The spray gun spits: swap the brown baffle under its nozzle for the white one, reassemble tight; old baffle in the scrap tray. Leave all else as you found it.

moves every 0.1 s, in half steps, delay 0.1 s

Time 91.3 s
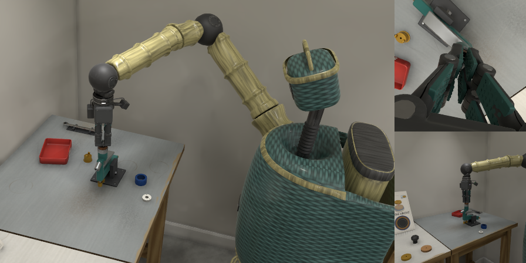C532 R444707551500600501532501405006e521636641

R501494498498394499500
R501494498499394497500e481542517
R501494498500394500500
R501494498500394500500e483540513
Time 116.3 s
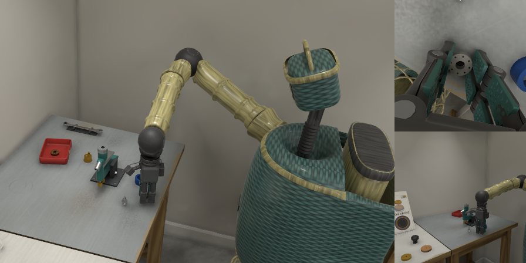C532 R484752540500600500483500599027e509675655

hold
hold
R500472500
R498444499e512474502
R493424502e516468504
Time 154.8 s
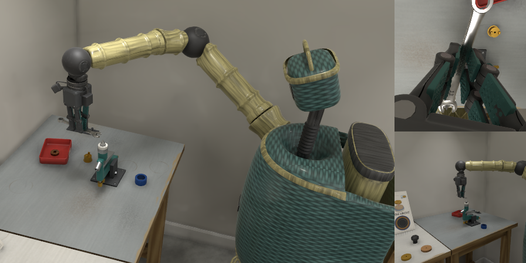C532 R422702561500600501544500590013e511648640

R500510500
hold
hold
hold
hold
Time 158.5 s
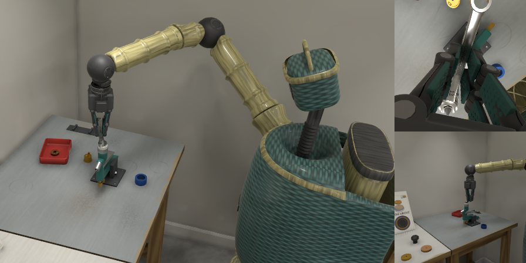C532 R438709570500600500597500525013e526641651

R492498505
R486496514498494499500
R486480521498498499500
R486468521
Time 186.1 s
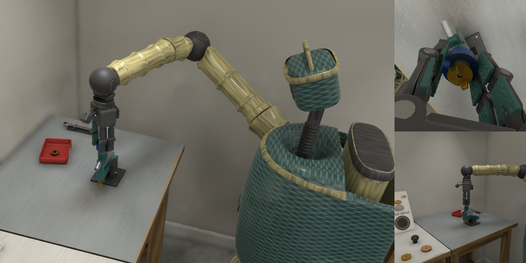C532 R444711551500600500449500586040e514655649

R500500500502608501500e515464488
R500500500502608501500
R500500500502608501500e516460485
R500500500502608501500
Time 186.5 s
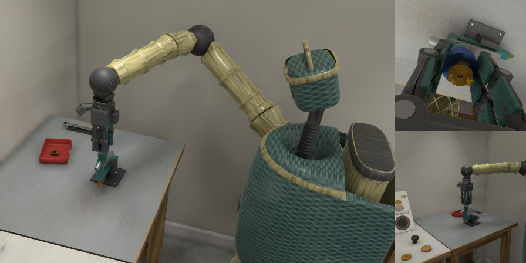C532 R444711551500600499526501596040e516648646

R500500500502606501500e516456480
R500500500502608501500
R500500500502608501500e518456475
R500500500502608501500
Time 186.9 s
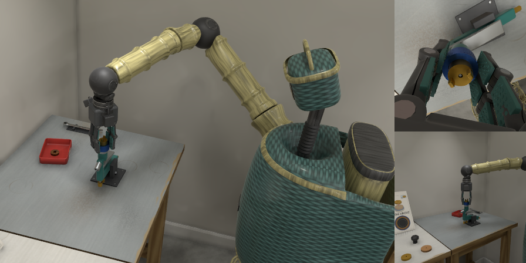C532 R444711551500600499588500548040e520639643

R500500500502608501500e519454471
R500500500502608501500
R500500500502608501500e520452463
R500500500503608499500
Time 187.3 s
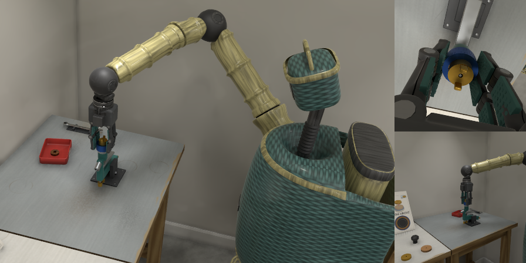C532 R444711551500600499596500471040e524629637

R500500500502608501500e523452455
R500502500502608501500
R500502500502606501500e524450447
R500502500502606501500
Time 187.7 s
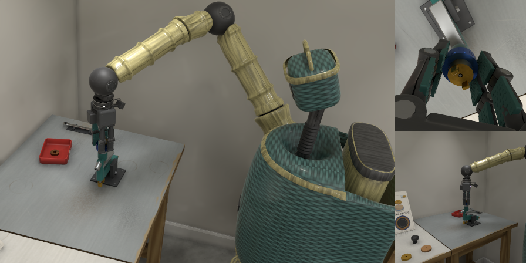C532 R444711551500600499546499411040e529619628

R500502500502608501500e524452439
R500502500503608499500
R500502500503608499500e527454427
R500502500502608501500
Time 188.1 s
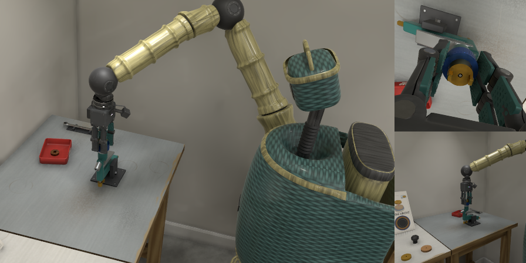C532 R444711551500600499468499405040e535608615

R500502500504608501500e526458416
R500502500504608499500
R500502500503608499500
R500502500503608499500e524472404
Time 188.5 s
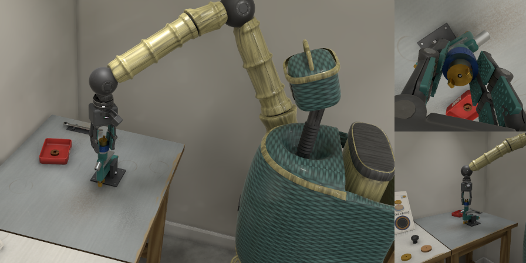C532 R444711551500600499410499457040e540600598

R500502500503608499500
R500500500503606499500e521484401
R500500500503606499500
R500500500503608499500e517494395
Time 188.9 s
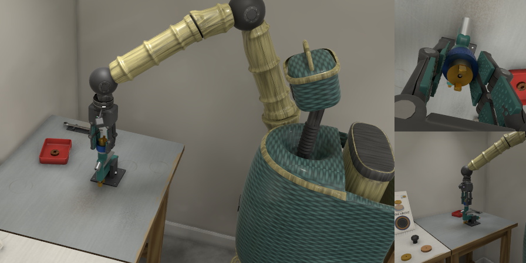C532 R444711551500600499406500535040e545595578

R500500500503602499500
R500500500503562499500
R500500500503522499500
hold
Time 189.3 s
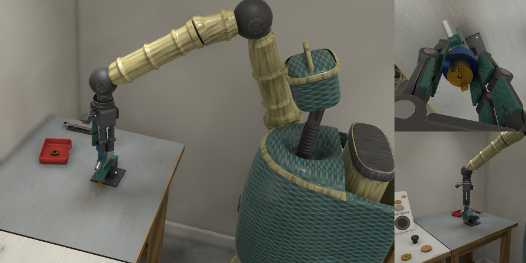C532 R444711550500600499441500581040e548594560

hold
R500500500502498501512
hold
hold
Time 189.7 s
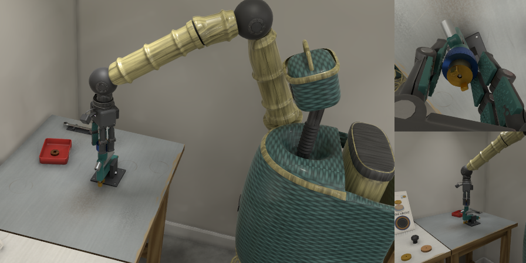C532 R444711551500600500441500581051e548594559

hold
R500500500500492500500
R500500500498456499500e490498550
R500500500499416497500
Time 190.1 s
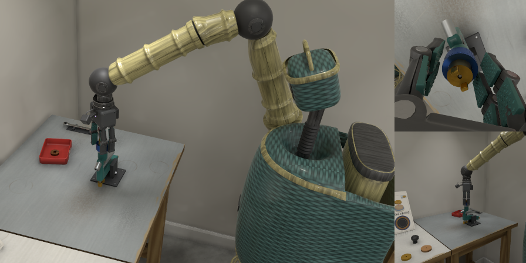C532 R444711550500600500436500577052e548594559

R501500503501396498500e482504602
R500502500500392500500
R501500498498392499500
R500500500499394497500e477522598
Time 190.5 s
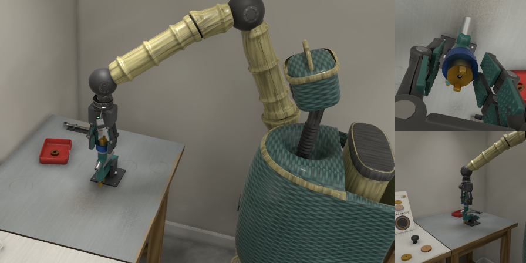C532 R444711551500600500401500511052e545595579

R500500500499394497500
R500500500498392499500e475532593
R501500498498392499500
R500500500500394500500e472538583
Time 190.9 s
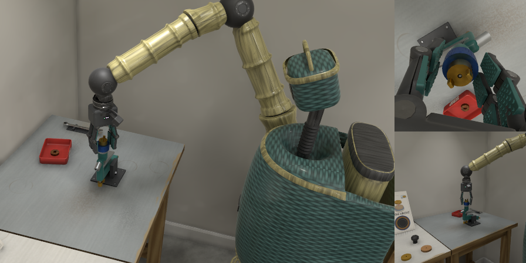C532 R444711551500600500423500437052e540600599

R500500500500394500500
R500500500499394497500
R501500498499392497500e470550570
R501500498498392499500
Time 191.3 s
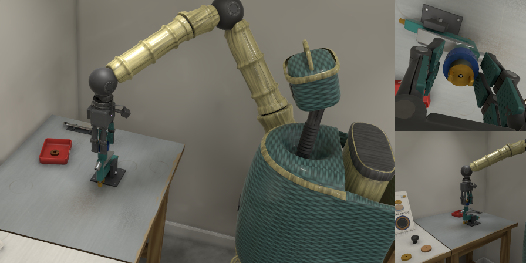C532 R444711551500600500491500400052e535609615

R500502500498392499500e474552561
R500500500500392500500
R501500498500394500500e474552548
R501500498501394498500
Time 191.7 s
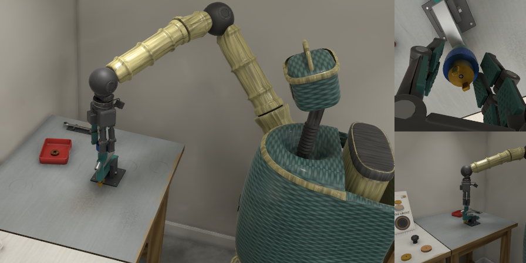C532 R444711551500600500566500424052e529619628

R500502500501392498500e475552540
R500500500498392499500
R501500498498392499500e477548534
R501500498500392500500
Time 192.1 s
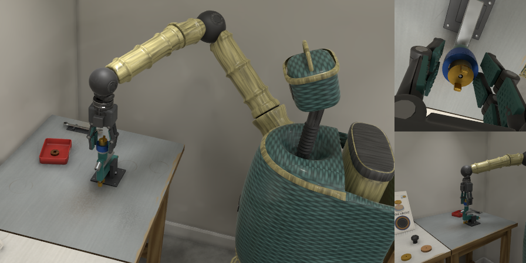C532 R444711551500600500600500494052e524630637

R501502498501392498500e478546526
R501500498501392498500
R499500502498394499500e481546523
R500500500498394499500
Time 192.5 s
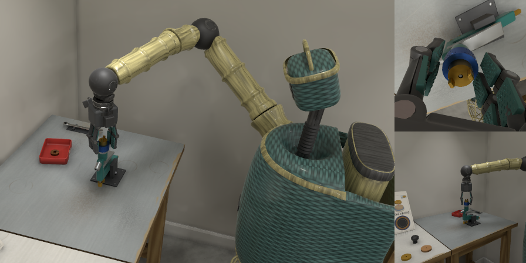C532 R444711551500600500574500568052e519640643

R501500498500392500500e481544517
R501500498500392500500
R500500500501392498500e483542513
R500500500501392498500
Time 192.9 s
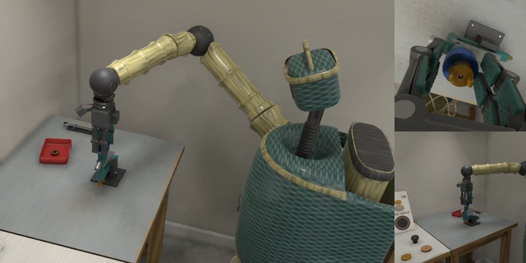C532 R444711551500600500503500600052e516649647

R501500498500394500500e484538509
R501500498500400500500
R500500500501436498500
hold
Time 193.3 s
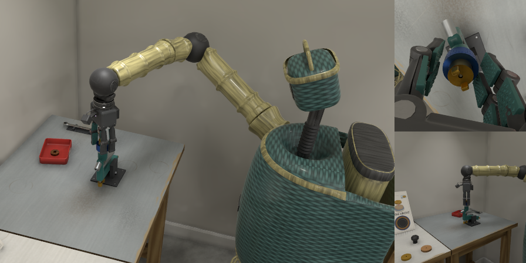C532 R444711551500600500434500576052e513656649

hold
hold
hold
hold
R501500498500500500460
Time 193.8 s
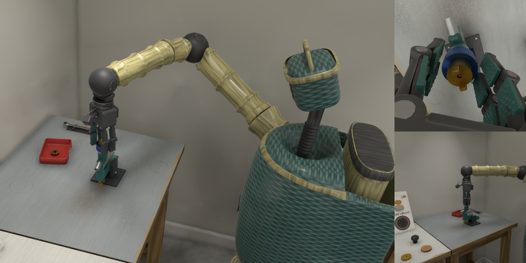C532 R444711551500600500432500573052e512657649

R501500498500500500460
R500500500500500500460
R500500500500500500460
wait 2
R500500500500524500500e502498501
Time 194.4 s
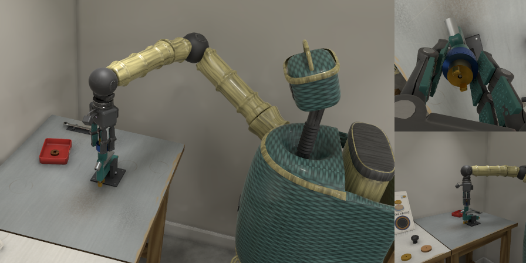C532 R444711551500600500432500573041e512657649

R500500500499566502500
R500500500499594502500e513470494
R500500500500604500500
R500500500502606501500e515464488
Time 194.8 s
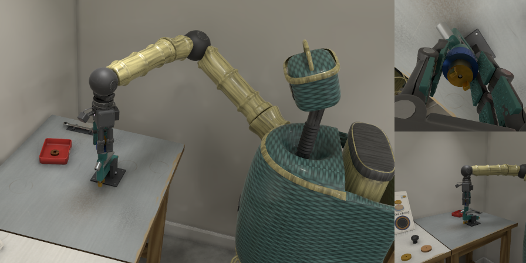C532 R444711551500600500466500594041e514654648

R500500500502608501500
R500500500502608501500e516462486
R500500500502606501500
R500500500502606501500e518458481
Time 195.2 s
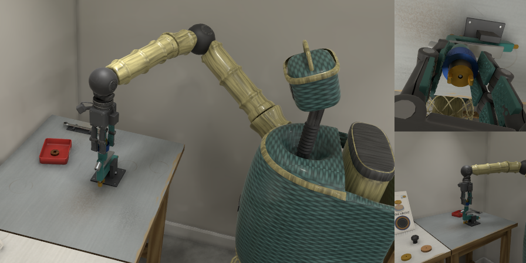C532 R444711551500600500543500590041e517646645

R500500500502606501500
R500500500502606501500e517456476
R500500500502606501500
R500500500502606501500e519454471
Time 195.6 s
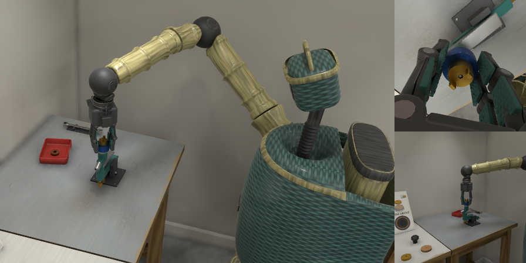C532 R444711551500600499595500533041e521637641

R500500500502606501500
R500500500502606501500e521454465
R500500500502608501500
R500500500502606501500e522452457
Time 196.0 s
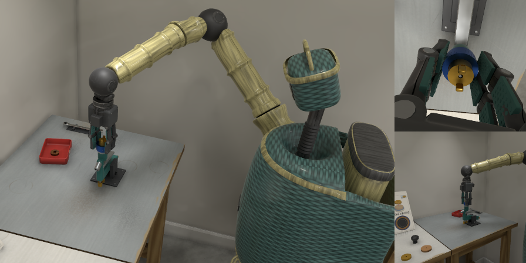C532 R444711551500600499590500456041e525627635

R500500500502606501500
R500500500502606501500e523452449
R500500500502606501500
R500502500502606501500e524452439
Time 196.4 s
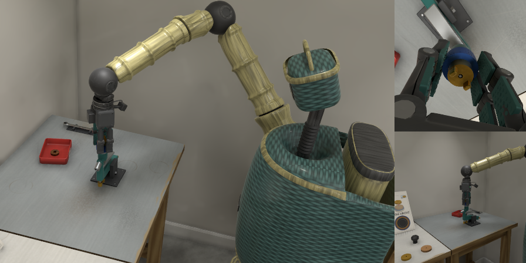C532 R444711551500600499532499405041e530616625

R500502500503606499500
R500502500503606499500e526454429
R500502500504606501500e527456427
R500502500504606501500
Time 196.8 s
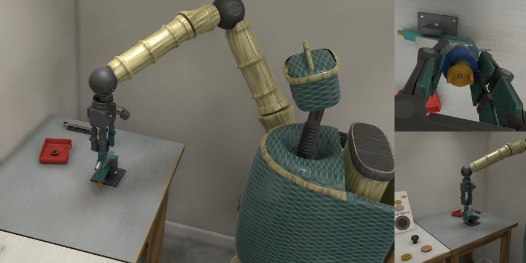C532 R444711551500600499455499411041e536607612

R500500500503606499500
R500500500503606499500e525466409
R500500500503606499500
R500500500503606499500e522476404
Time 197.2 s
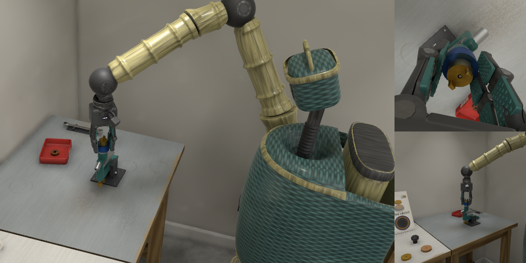C532 R444711551500600499405499469041e541598595

R500500500504606499500e520482403
R500500500504606499500
R500500500503606499500
R500500500502582501500e514498420
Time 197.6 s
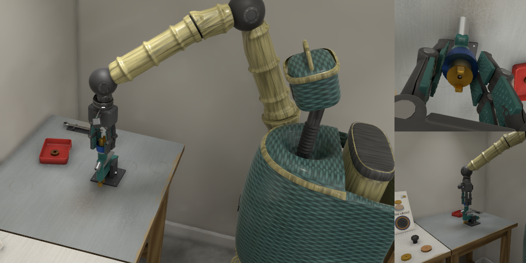C532 R444711551500600500411500545041e546594574

R500500500501542503500
hold
R500500500500504500500
hold
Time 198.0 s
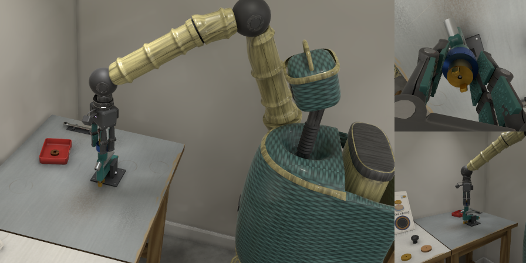C532 R444711550500600500433500574040e548594564

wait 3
R500502500
hold
hold
R500502500500502500514
hold
hold
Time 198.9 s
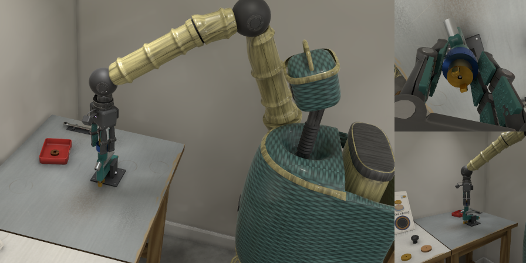C532 R444711551500600500434500575051e548594564

hold
R500486500
R500460500
R502436501500492500500
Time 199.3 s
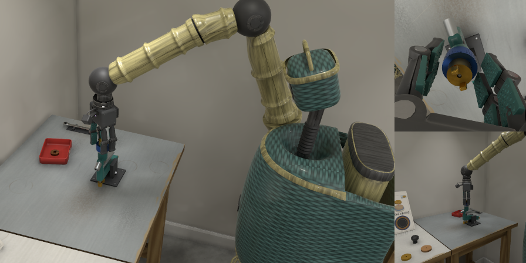C532 R444709551500600500434500575054e548594564

R506422500500480500500e529484525
R522424504500468500500e540480542
R552438508501456498500e557474555
R569454510501456498537
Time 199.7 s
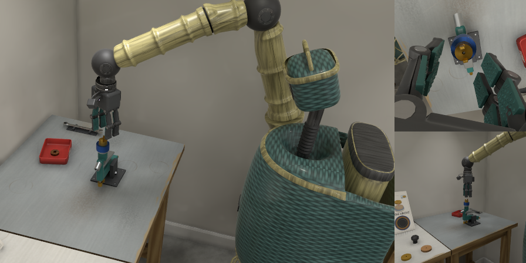C532 R447694551500600500422500562054e555590569

R565468509500464500500
R547484506500474500500
R528494504499486497500
R516496504
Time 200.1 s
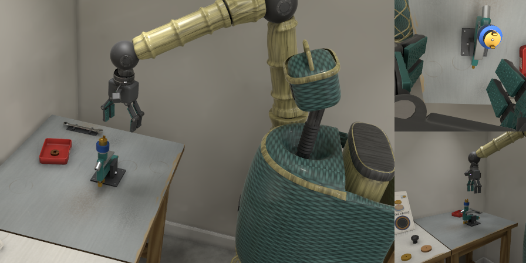C532 R459688553499600500409499541091e568585578

R508498501
R506498500500500500500
hold
hold
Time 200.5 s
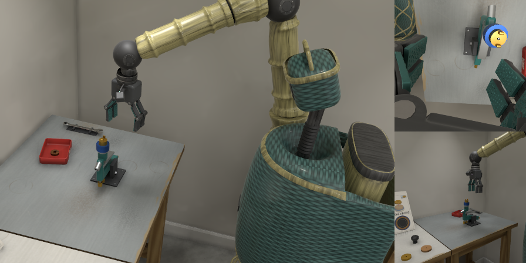C532 R461688553500600500409500541091e570585579

hold
hold
hold
hold
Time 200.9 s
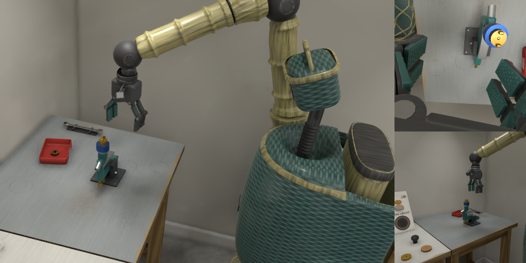C532 R461688553500600500409500541091e570585579

hold
hold
hold
hold
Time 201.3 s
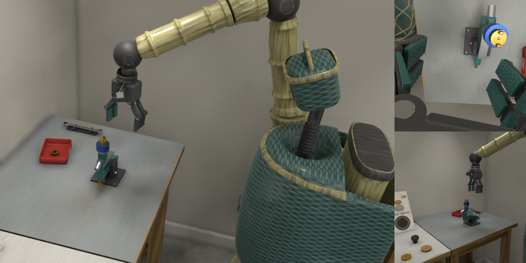C532 R461688553500600500409500541091e570585579

done
